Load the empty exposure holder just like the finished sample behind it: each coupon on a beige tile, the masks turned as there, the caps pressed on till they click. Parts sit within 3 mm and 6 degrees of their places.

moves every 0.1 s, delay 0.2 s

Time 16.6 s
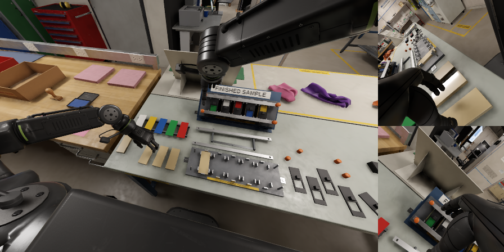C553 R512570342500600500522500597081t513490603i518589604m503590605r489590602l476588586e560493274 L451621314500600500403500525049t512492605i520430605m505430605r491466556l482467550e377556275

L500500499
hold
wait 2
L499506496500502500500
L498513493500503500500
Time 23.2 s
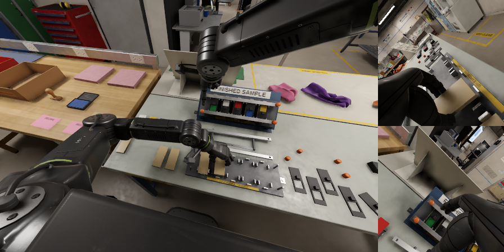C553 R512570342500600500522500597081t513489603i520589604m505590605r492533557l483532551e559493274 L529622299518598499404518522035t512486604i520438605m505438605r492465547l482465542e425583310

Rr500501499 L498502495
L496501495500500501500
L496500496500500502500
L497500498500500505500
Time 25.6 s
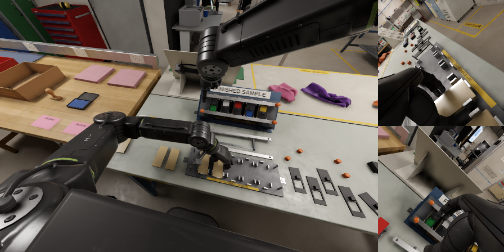C553 R512570342500600500522500597052t513507605i520571606m505572605r492534556l482533550e559493274 L528627298499600499402499521046t512491604i520432606m505432606r491464548l481465544e433582312

R496504499500495500500t500498500i500501500m500499500r500500501l500500501e506508507 L453480511500499500500l501502503
R491511500500489500500e512517514 L433489516r500499503l501501502
R482522501500480500500e520532524 L419495520500498500500r500500502l501501502
R475531503500471500500e525546532 L412499521
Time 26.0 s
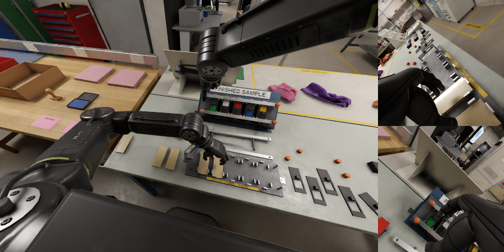C553 R512570342500600500520500598046t513510605i520569606m505570605r492534555l482533550e559493274 L519619300500600500402500520049t513491604i520430605m505429606r491466553l482467548e426578312

R470539505500464500500e526558536 L410500522500498501500l500500501
R467543506501459501500r500500499e518558533 L410500522r500500501
R465546506501457501500 L409499522500498501500
R464547505501455501500 L409499521
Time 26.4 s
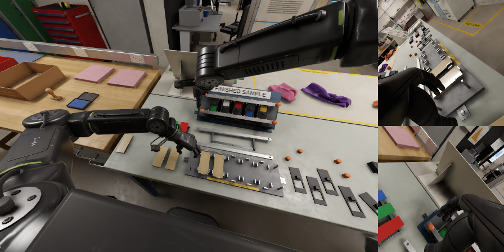C553 R503582343501600499483501599049t513508605i520570606m505570605r492534556l482533550e568509285 L489619308500600500402500518049t513491604i520430605m505429606r491466555l482468549e395568298

R463548504501455501500 L408499522500498500500
R463548505501455501500 L408500522500498500500
R464548506501455502500 L408500523
R464548506501455502500 L409500522500498501500
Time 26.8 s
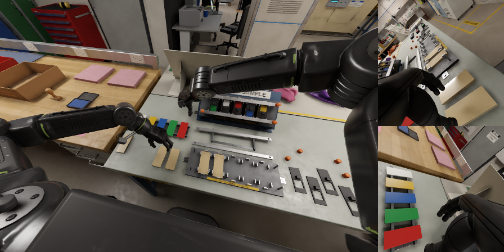C553 R491597345502600499439502579049t513508605i520570606m505570605r492534555l482533550e566525293 L460618315500600500401500516049t513491604i520430605m505429606r492466556l482468550e379558280

R465548506501457502500 L412499521500498501500
R467545505501460502500e467580507 L419500519
R473539503500468502500e466570501 L436506514
R481531500500476502500e471555497 L456511509500499500500
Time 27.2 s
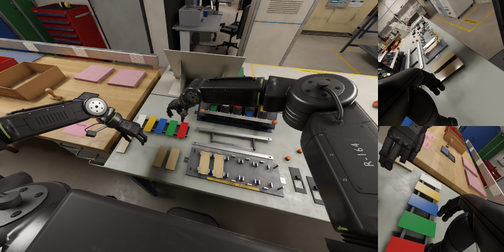C553 R480612348501600500409501542049t513508605i520570606m505570605r492534555l482533550e559549297 L433619322500600500401500514049t513491604i520430605m505429606r492466556l482468550e374551269

R489520499500486501500e479536496 L476511505
Re488518497
hold
R500500498
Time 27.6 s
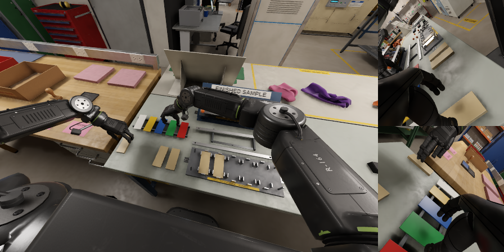C553 R475620348500600499403500523049t513508605i520570606m505570605r492534555l482533550e553561297 L422621325501600499401501514049t513492604i520430605m505429606r492466556l482468550e374550267

hold
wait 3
R502498498
hold
hold
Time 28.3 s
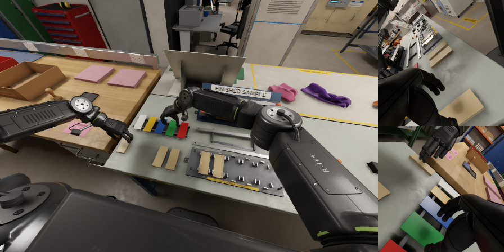C553 R475621348500600500402500522049t513508605i520570606m505570605r492534555l482533550e552563297 L421622325500600500401500514049t513492604i520430605m505429606r492466556l482468550e374550268

hold
hold
R500506500
R499513501e492516496
R499519501
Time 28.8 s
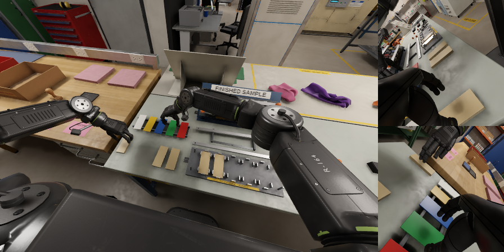C553 R475620348500600500402500522049t513508605i520570606m505570605r492534555l482533550e552563297 L421622325500600500401500514049t513492604i520430605m505429606r492466556l482468550e374550268

R500520500501500500500
R501518499
R501514499
hold
